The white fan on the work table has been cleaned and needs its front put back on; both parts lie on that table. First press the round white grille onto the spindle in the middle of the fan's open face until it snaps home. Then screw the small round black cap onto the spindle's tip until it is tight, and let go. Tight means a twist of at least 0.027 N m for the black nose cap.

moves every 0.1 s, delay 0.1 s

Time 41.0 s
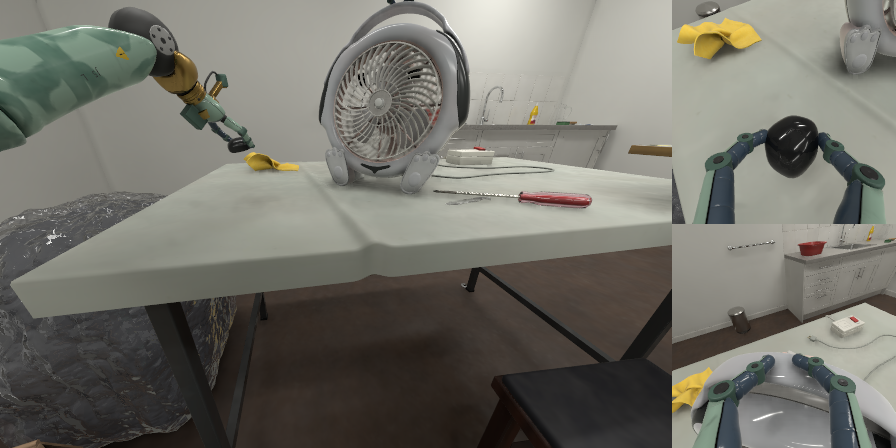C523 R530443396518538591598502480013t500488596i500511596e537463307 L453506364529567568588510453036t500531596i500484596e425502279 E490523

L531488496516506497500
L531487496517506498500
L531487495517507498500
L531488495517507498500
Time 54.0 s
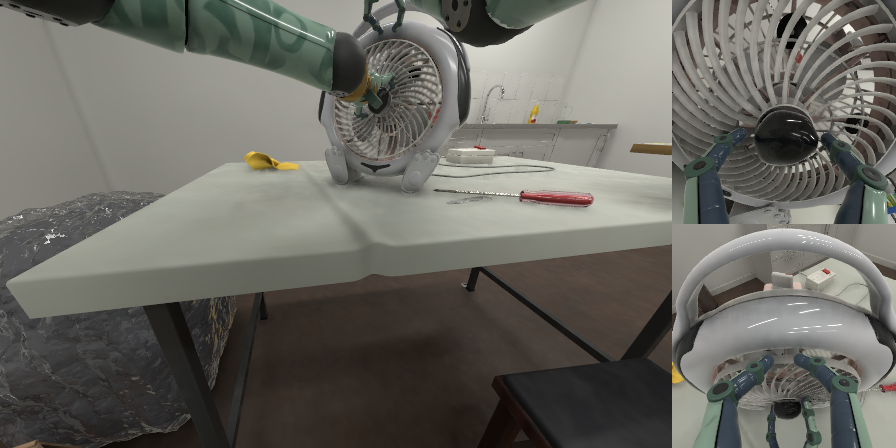C523 R523461381537559572590498456015t500487596i500513597e532475307 L520489374544514589554417487058t500535596i500466597e455478292 E490523

R501509502 L498499499481494462500
Rt500501500 L499500499491497481500
R502508502t500503499i500496499 L500501500498499495500
Rt500508497i500488496
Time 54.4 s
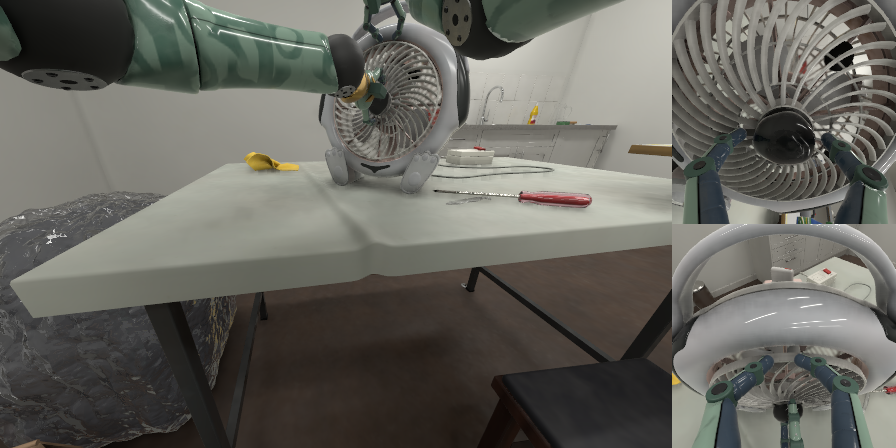C523 R523461382537558573590499456016t500487596i500513596e532476308 L519489375544514589521402505058t500535596i500466597e455484293 E490523

Rt500513495i500481492
Rt500519491i500473485
R501508501t500520490i500473484 L501499499
Rt500511495i500485492 L502499499
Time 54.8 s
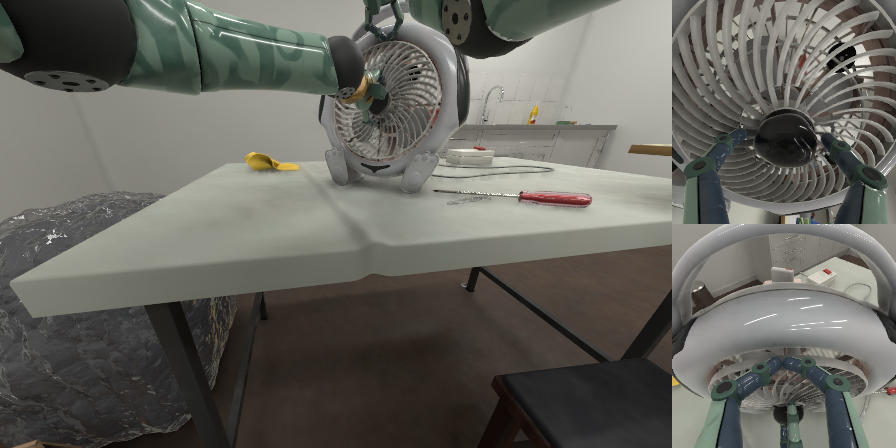C523 R523462382537558573590499456000t500496592i500502592e532476308 L519489375544514589522403504058t500535596i500466597e455484293 E490523

Rt500490505i500510505
Rt500488506
Rt500486506 L501499499500500500500
Rt500487505i500508503
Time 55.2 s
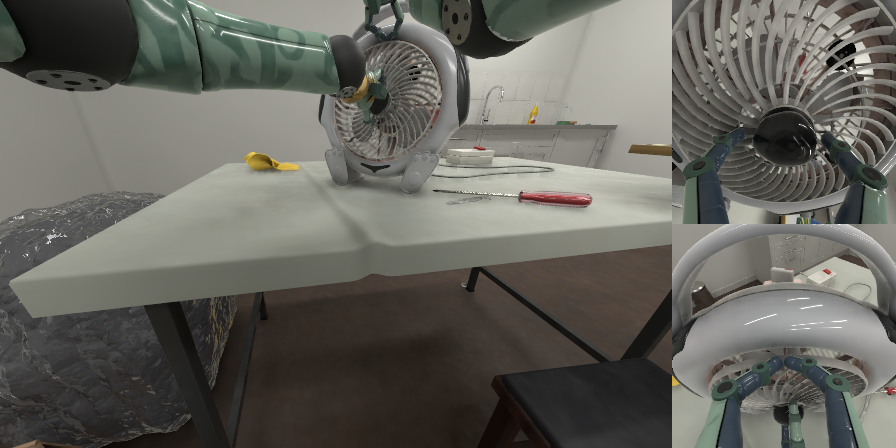C523 R523461382537557573590499456005t500491595i500507595e532476308 L519489375544514589522403504059t500535596i500465597e455484292 E490523

Rt500488504i500508503
Ri500509503 L500499499
R502506501i500511503
R502505501i500513504
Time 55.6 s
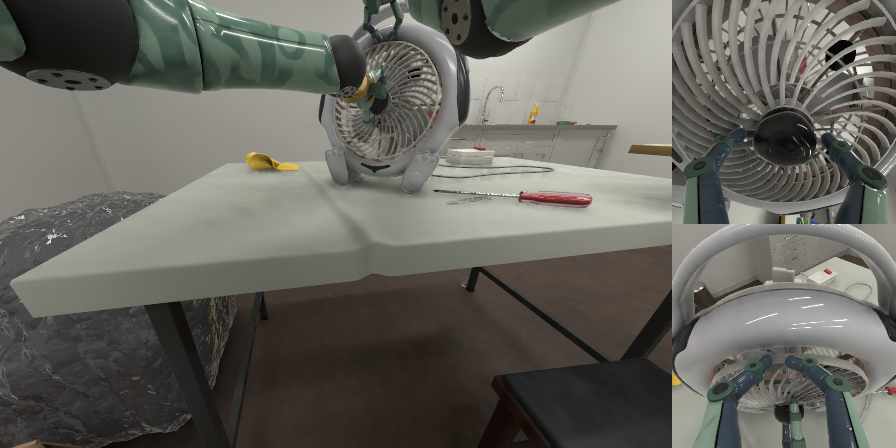C523 R523461382537558573590499456010t500485597i500506594e532475308 L519489375544514589522403504058t500535596i500466597e455484293 E490523

R502504501t500494501i500514504
R502503500i500515504
Rt500499500i500514504
R501502500t500504499
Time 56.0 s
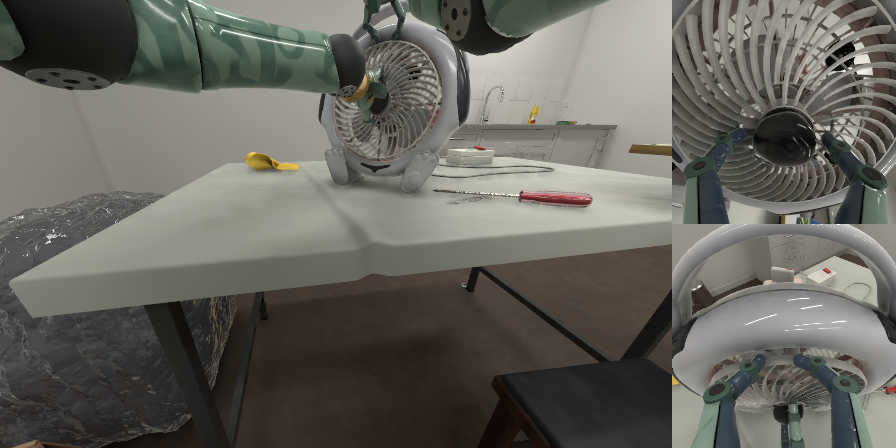C523 R523461382537558572590498456026t500480598i500516597e532475308 L519489375544514589522403504058t500535596i500465597e455484292 E490523

Rt500506498
Rt500506498i500502501
Rt500505499i500499501
Rt500505499i500496500
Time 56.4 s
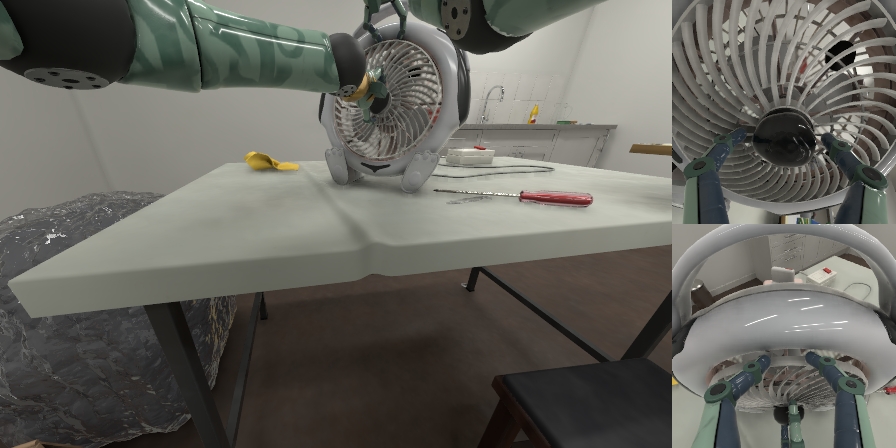C523 R523461382537558572590498456027t500485597i500522599e532475308 L519489375544514589522403505058t500535596i500465597e455484292 E490523

Ri500494499
Rt500504499i500493498
Ri500492498 Li500501500
Ri500492498
R500501499 Li500502500
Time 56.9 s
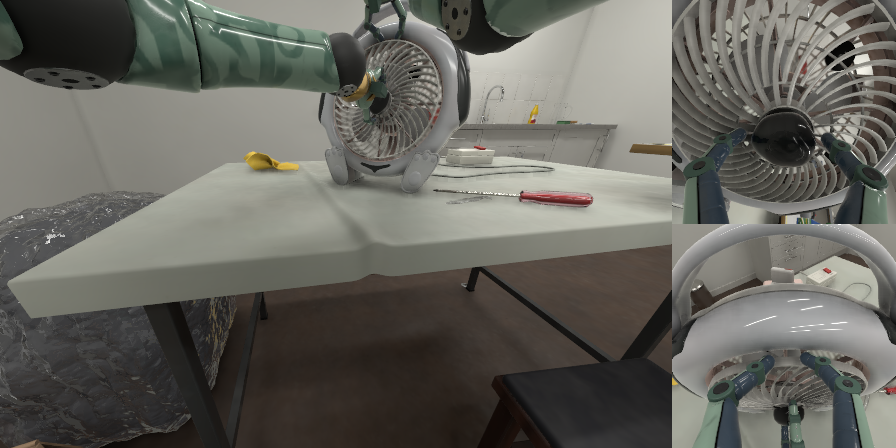C523 R523461382537558572590498456018t500488596i500516598e532475308 L519489375544514589522403505058t500535596i500465597e455484292 E490523

Ri500493498 Lt500496500i500506500
Rt500502500i500493498
Ri500493498 Lt500496500
Ri500493498 Li500506500
Lt500498500
Lt500503500i500506500
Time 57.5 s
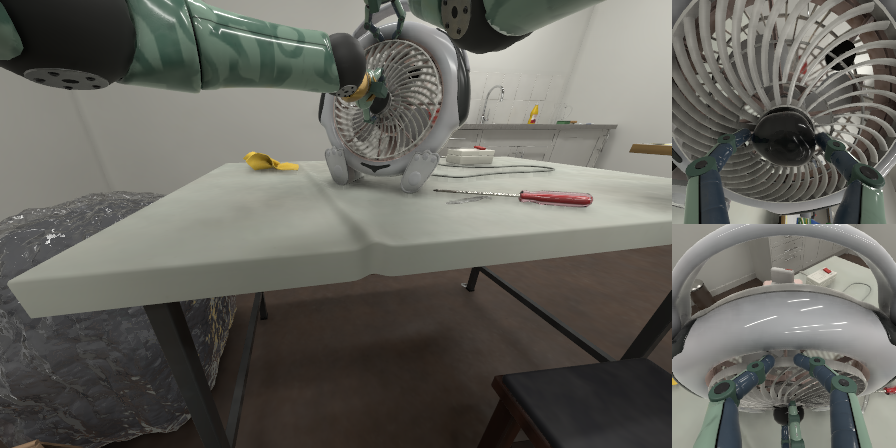C523 R523461382537558572590498456013t500488597i500511596e532475308 L519489374544514589522403505049t500530596i500470596e455484292 E490523

hold
Li500505500
Ri500496499 Li500505500
Lt500499500i500501500
Rt500502499 Lt500493500i500508500
Lt500487500i500516498
Lt500484498i500523495
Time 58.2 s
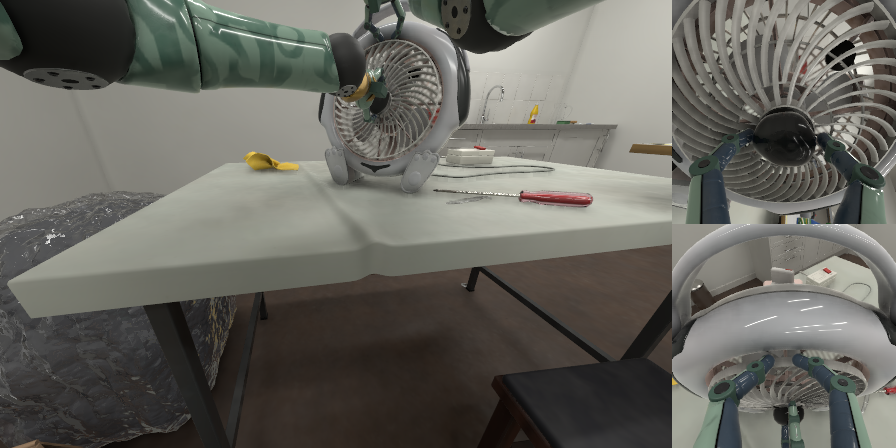C523 R523461382537558572590498456013t500487597i500511596e532475308 L519489374544514589522403505046t500530596i500473596e455484292 E490523

Ri500497500 Lt500486498i500522495
L500499499506502511500t500484497i500524494
Ri500498500 L500499499515505529500
L500499500521507541500
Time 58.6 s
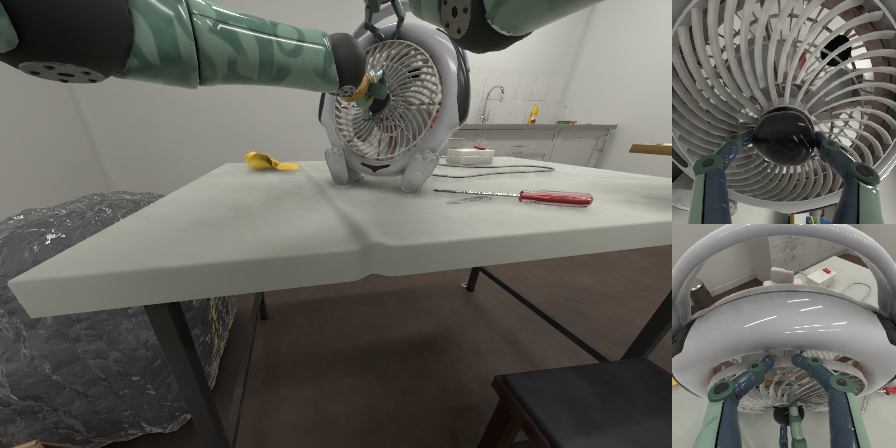C523 R523461382537558572590498456012t500488596i500511597e532475308 L519489374544514588534406498041t500527596i500475596e455483292 E490523

L500499500522507544500i500523493
Rt500501500i500499500 L500499500522507544500
L501499499523507544500
L501499499523507545500
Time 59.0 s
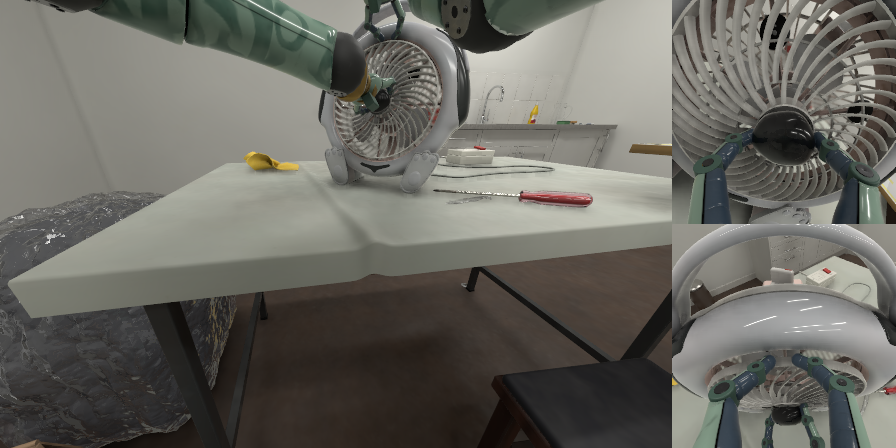C523 R523461382537558572590498455012t500489596i500512597e532474308 L519489375544514589584459465041t500527596i500475597e456470292 E490523

Rt500499500 L501500499522508545500
L501500499522508544500
Ri500498499 L501500499522507544500
L501500499522507545500
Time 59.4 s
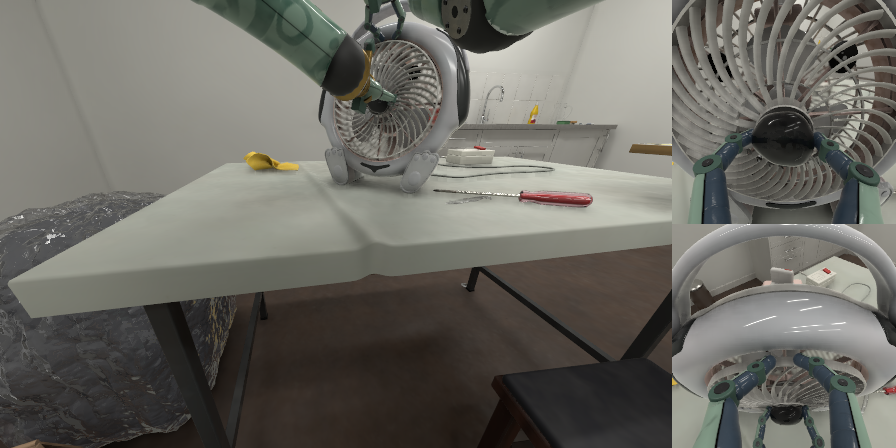C523 R523461382537558572590498456014t500488596i500513597e532475308 L519489375544514589583531454041t500527596i500475596e461462291 E490523

R500501499t500499501 L502499499522507544500
L502499499517506533500
Rt500498501 L501499499508503515500
Ri500499500
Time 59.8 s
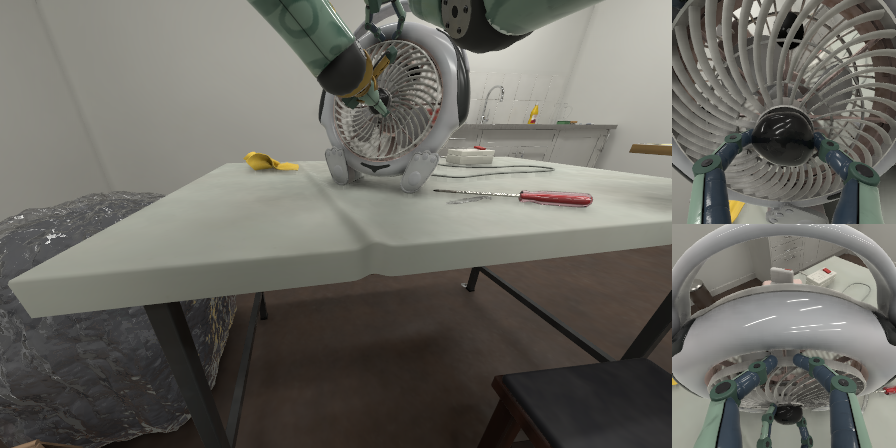C523 R523461382537558572590498455010t500491595i500511596e532474308 L519489375544514589555574461041t500527596i500475596e466457289 E490523

Rt500495501i500501500 L501500499
Rt500495502 L501500499500500500500t500486497i500522494
Rt500495502 Lt500493499i500511498
R500502499t500495502 Lt500501500i500500501
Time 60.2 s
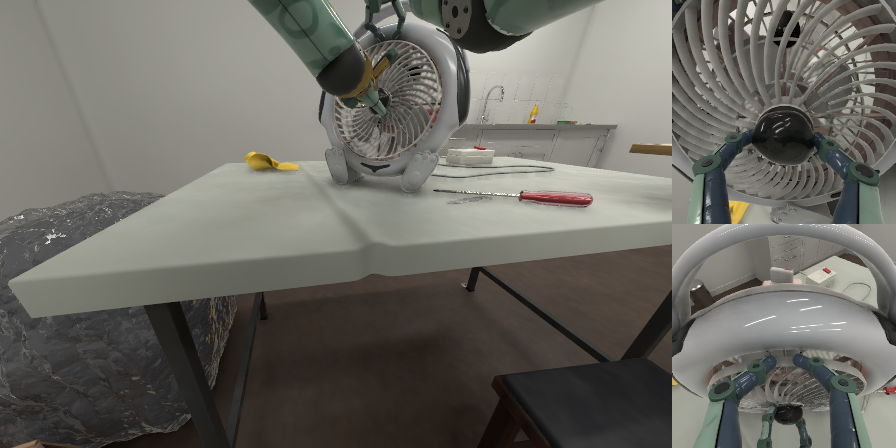C523 R523461382537558572590498456012t500489596i500512596e532474308 L519489375544514589554574461041t500527596i500475596e466457289 E490523

R500502499 Lt500502500i500498500
Rt500496501 Lt500504500i500496500
Lt500507500i500491500
Lt500508500i500490500
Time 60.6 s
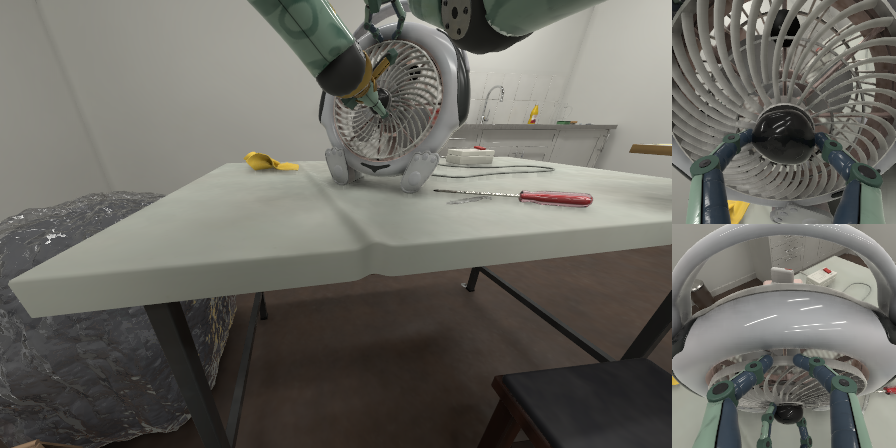C523 R523461382537558572590498456015t500486597i500512596e532475308 L519489375544514589554575461048t500531596i500472596e466457289 E490523

Ri500501501 L502499498i500490500
R500501499t500499501 Lt500502500i500491500
Lt500499500
Ri500502501 Lt500498500
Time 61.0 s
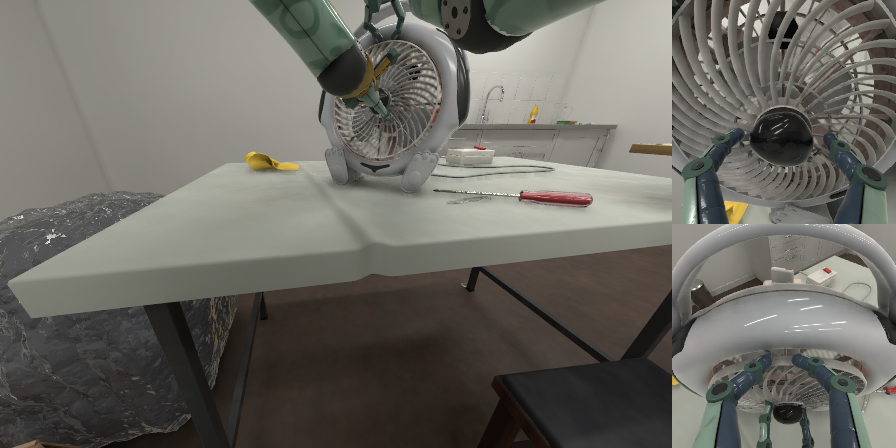C523 R523461382537558572590498456015t500485597i500511596e532475308 L520489375544514589554574461063t500537596i500463596e467457289 E490523

Rt500500499 L500499499494498488500i500499500
L500500499484495469500t500497500i500503500
Rt500501500 L499500499478493457500t500491500i500514501e482521507
Rt500501500i500503501 L500499499477492453500t500485499i500523499
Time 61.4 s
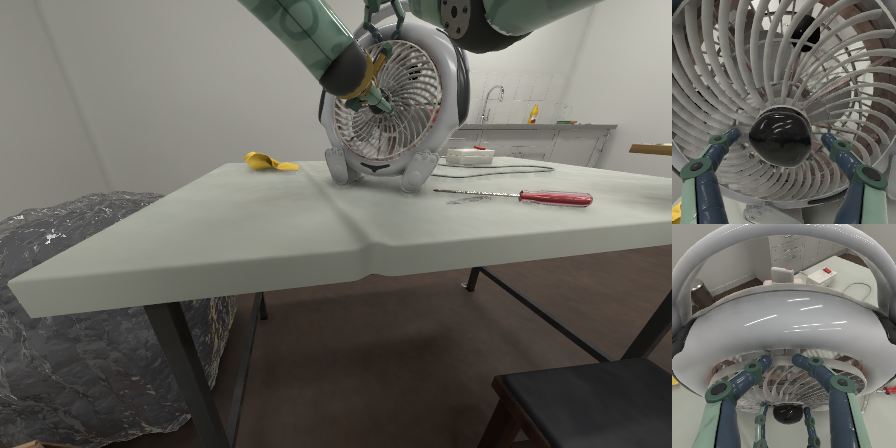C523 R523461382537558572590498456015t500486596i500511596e532474308 L520489375544515588579540454058t500533596i500464597e462461291 E490523

Rt500502500 L499499499477492453500t500485499i500523498
L500500499476493453500t500491500
L500500499476493453500t500493499i500509499
L501500499477492453500t500495499i500505499
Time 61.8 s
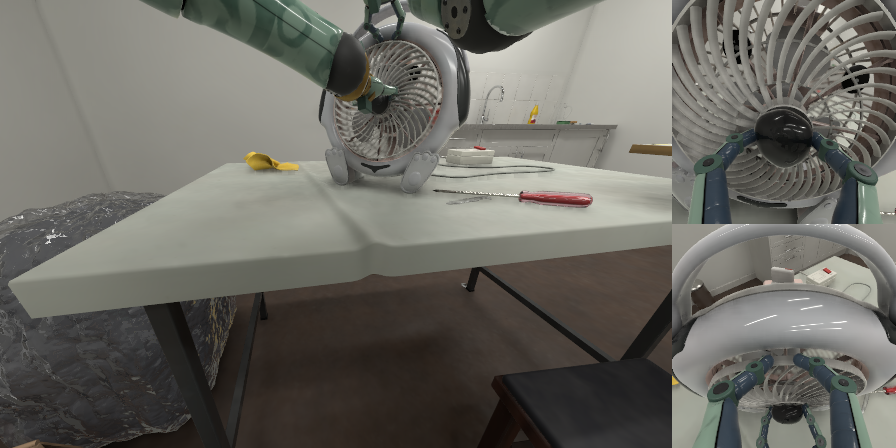C523 R523461382537558572590498456015t500487597i500512597e532475308 L519489375545515588585463463039t500525596i500476597e457470292 E490523

Ri500502501 L501500499477492453500t500497499i500501500
L500500499477493453500t500499500i500501500
L500500499476493453500t500499500i500499500
L501500499476492454500t500500501i500498500
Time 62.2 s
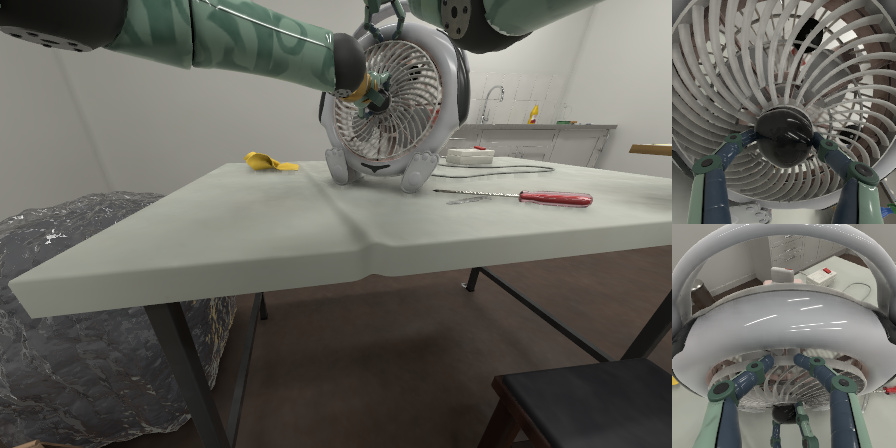C523 R523461382537558572590498456015t500487596i500512597e532475308 L520489375544514588540409495041t500526596i500474597e455480293 E490523

L501500499477492454500t500502500i500495500
L500500499477493454500
Ri500502501 L500499499477493453500
L500499499477492453500t500502500i500496500
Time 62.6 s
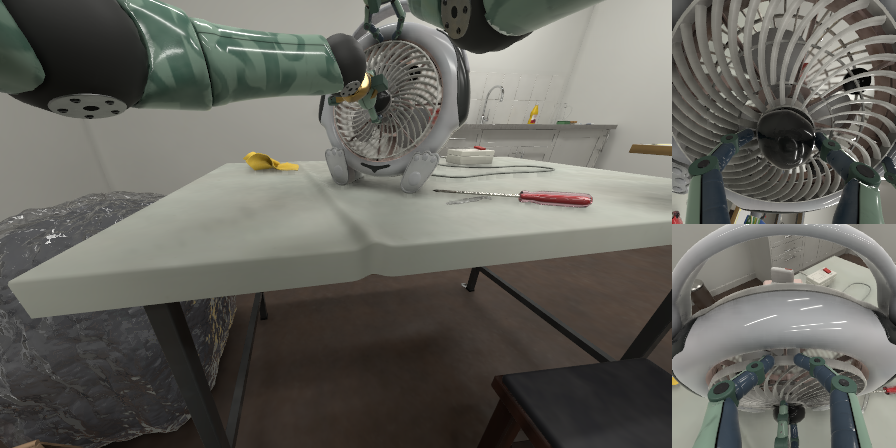C523 R523461382537558572590498456015t500487596i500513597e532475308 L519489375544514588471409529047t500528596i500470596e457491291 E490523

L501499499477492454500t500506500
L501499498477493454500t500507500i500496500
L501499499477493454500t500505500
L500499499477492454500
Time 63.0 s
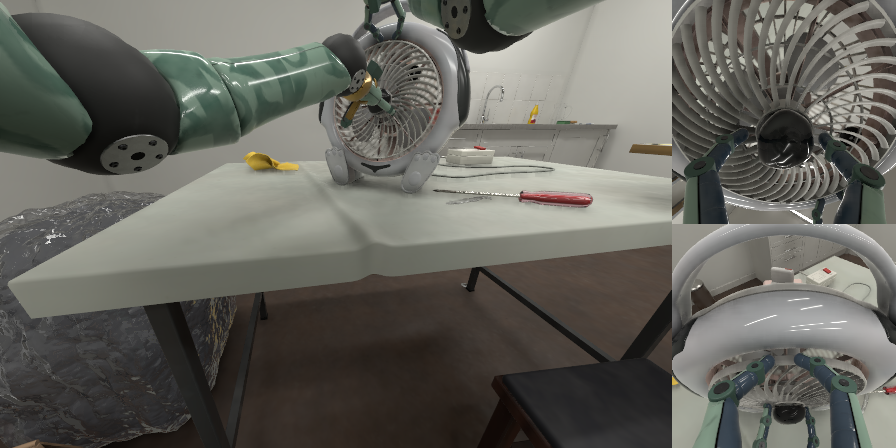C523 R523461382537558572590498456015t500488596i500513597e532475308 L520489375544515588420463546057t500534596i500466596e463499288 E490523

L499499498477492453500
Ri500501501 L500499499477492453500e511507496
L500499499477492454500e503500500
L499499499477492454500e501498500
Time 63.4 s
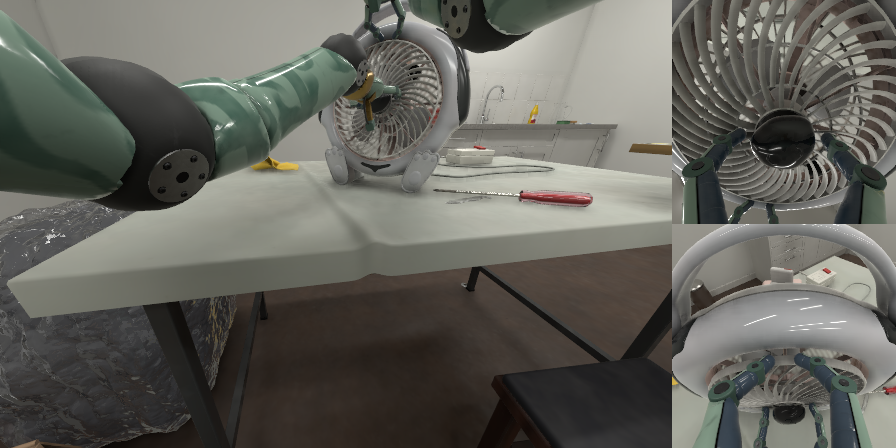C523 R523461382537558572590498456015t500488596i500513597e532474308 L520489375544514589415539536059t500535596i500465596e468503286 E490523

Ri500501501 L499498499477493453500e501498500
L499498498477493453500i500501501e500498501
R500502499 L499499499476492453500e501499501
L500499499476492453500e501498501
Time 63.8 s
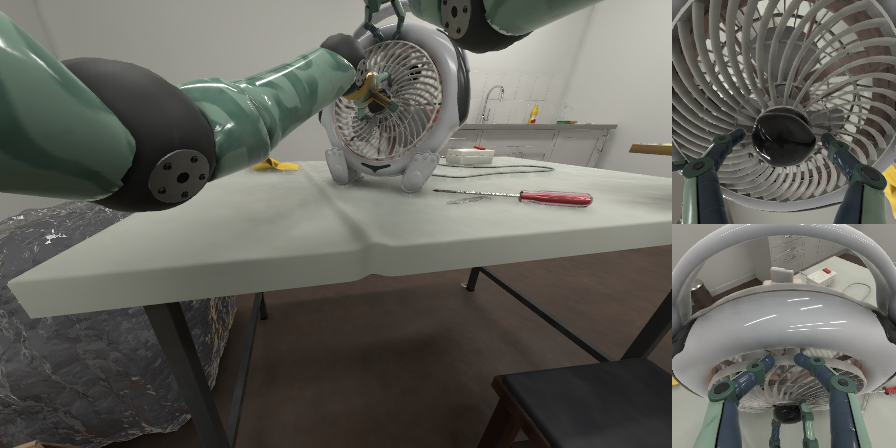C523 R523461382537558572590498456015t500488596i500513597e532474308 L520489375544514589453588509059t500535596i500465597e468503286 E490523

L500500499483495465500
R500501499 L500499499492498484500e500498501
hold
Ri500501500 L499499499i500501500
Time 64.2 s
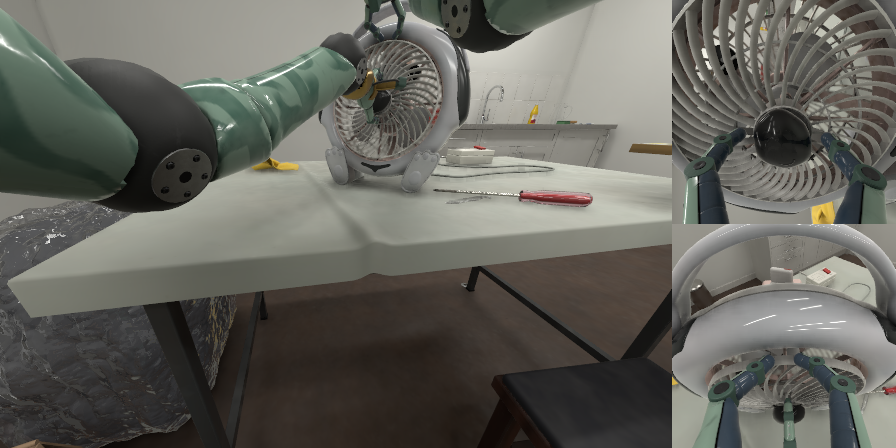C523 R523461382537558572590498456015t500488596i500513597e532474308 L520489375544514588492599488059t500535596i500465597e468503286 E490523

Ri500501500 Li500501500
Ri500500499 Lt500496500i500505500
hold
Rt500499500 Lt500496500i500505500
R500502499i500499500 Li500505500
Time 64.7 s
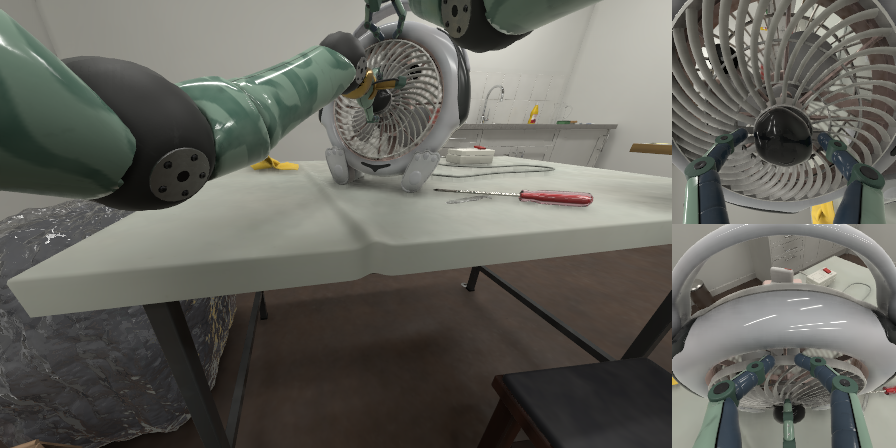C523 R523461382537558572590498456015t500488596i500513596e532474308 L520489375544514588492599488053t500531596i500468597e468503286 E490523

Li500505500
R500501499 Lt500503500i500505500
Lt500504500i500505500
Ri500500501 Li500505500
Li500505500
Li500505500
Li500505500
Rt500501500 Li500505500
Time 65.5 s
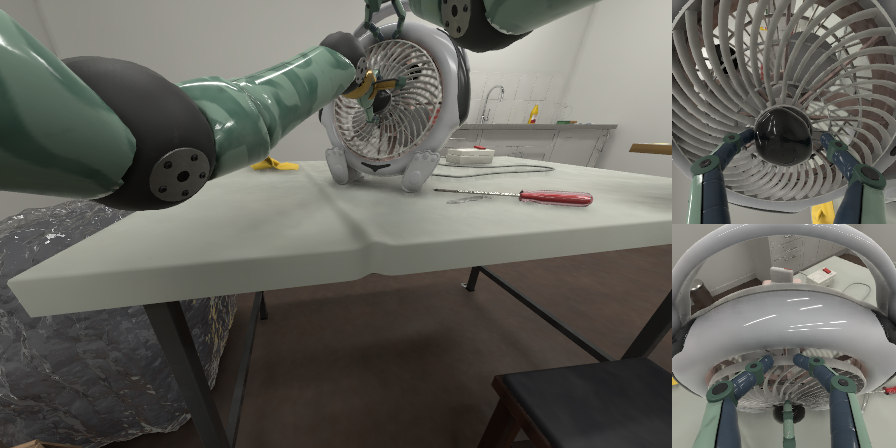C523 R523461382537558572590498456015t500487596i500512597e532474308 L520488375544514588492599488050t500534596i500473597e468503286 E490523

Lt500494500i500506500
L500500499t500488500i500513498
Lt500484498i500521495
Lt500487498i500522494
Lt500487497i500525493
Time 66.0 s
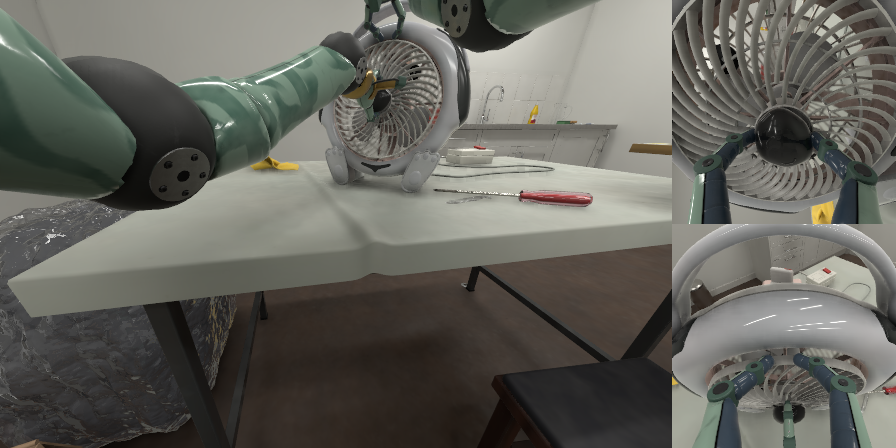C523 R523461382537558572590498456015t500487596i500512597e532474308 L520488375544514588492599488038t500525596i500475596e468503286 E490523

Lt500487497i500525492
L500500499506502512500i500525493
L500500499516505531500
L500500499522507543500
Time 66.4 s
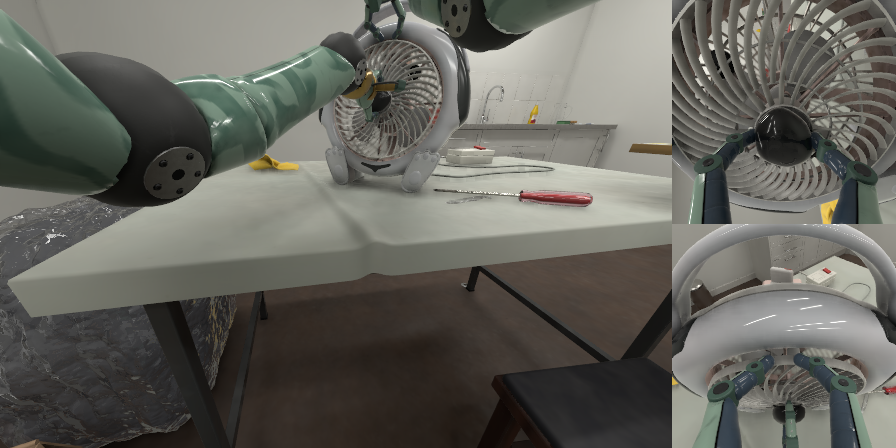C523 R523461382537558572590498456015t500488596i500513597e532474308 L520488375544514589472596499038t500524596i500476597e465501288 E490523

L500500499523507547500
L500500499524507548500
L500500499524508548500
Rt500500501i500499500 L500500499523508547500
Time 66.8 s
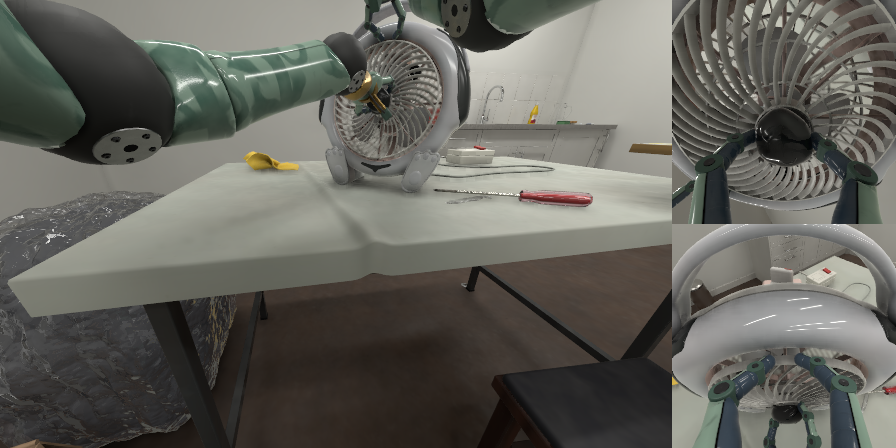C523 R523461382537558572590498456014t500488596i500513597e532474308 L520488375545514588420550533038t500525596i500476597e459493291 E490523

L500500499524507547500
Rt500499501 L500500500524507547500
L500501500523507547500
Ri500498499 L500500500523507547500
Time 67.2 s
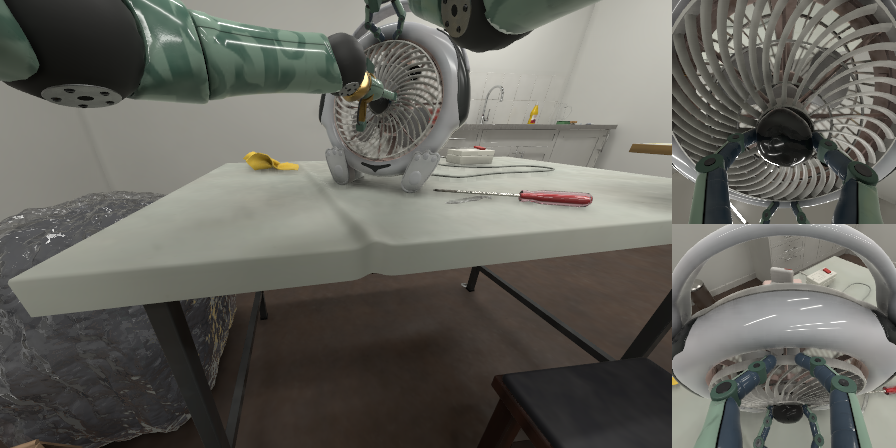C523 R523461382537558572590498456013t500490596i500513597e532474308 L520488375545514588416474547038t500525596i500476597e456484292 E490523

L500500500524507548500
Rt500497501 L500500500524508547500e504473500
Rt500496501i500501500 L500500500524508547500
Rt500495501i500501500 L499500500524507547500
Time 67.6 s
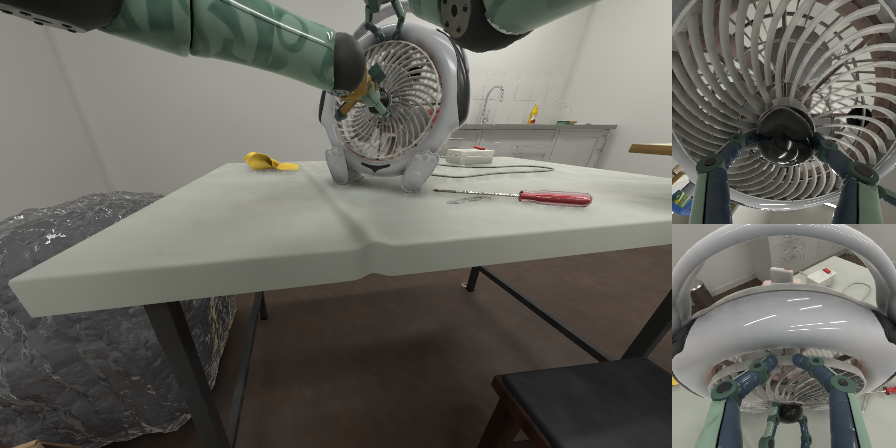C523 R523461382537558572590498456012t500489596i500512596e532474308 L520489375545515588454419537038t500526596i500477597e456475293 E490523

L500499500524507547500
L500499500524508547500
L500499500525508547500
L501499499525508547500e512490498
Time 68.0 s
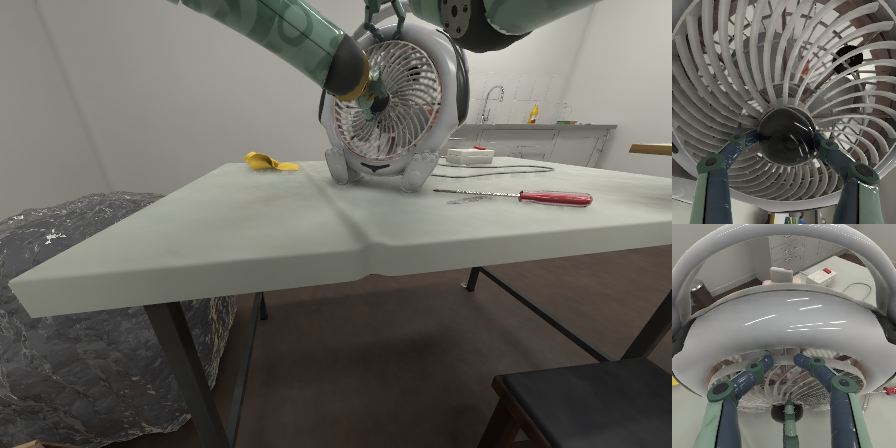C523 R523461382537558572590498456015t500487596i500512597e532474308 L519489375545515588523403505038t500526596i500478597e459465292 E490523

L501498499524507547500e505498499
L501498499524508547500e505501501
L501498499524509547500e505501501
L502498499524508547500e502502499
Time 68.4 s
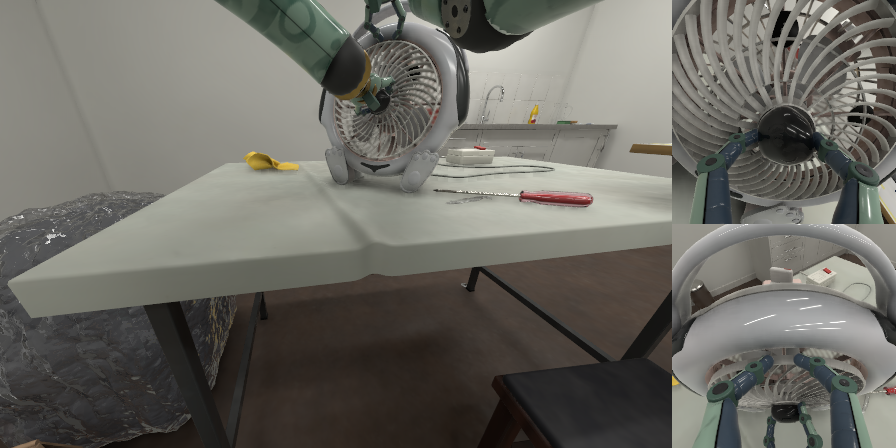C523 R523461382537558572590498456015t500487596i500513597e532474308 L519489375544516588578445470038t500526596i500477597e462462291 E490523

L502498498524508546500e504501500
L502499498524509546500
L503499498524509547500
L503499498524508547500e516492495
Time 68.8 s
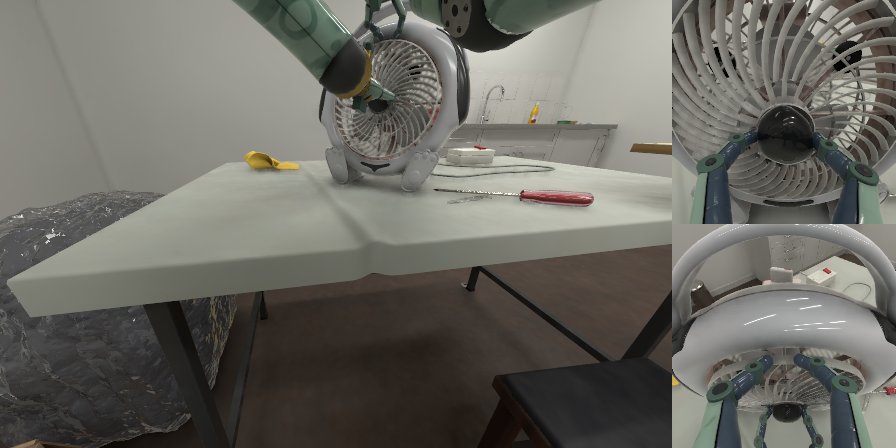C523 R523461382537558572589498455015t500487596i500513597e532474308 L519489375544515589584529454038t500525596i500477597e465458290 E490523

L503498498524509547500e513496497
L503499498518507535500
L503499498508504516500
L503499498502502504500
